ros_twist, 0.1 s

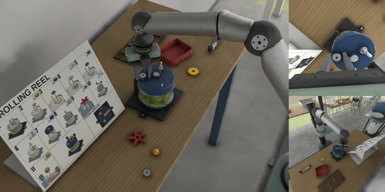R 669 -37 139, 0 0 -100, -71 -70 0, 32. Camera 195 784 1056, 34 -59 -74, -87 -50 1

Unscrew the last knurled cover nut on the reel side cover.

twist: {linear: {x: -0.003, y: 0.000, z: 0.003}, angular: {x: 0.01, y: 0.00, z: -2.26}}
gripper: {position: 0.032}
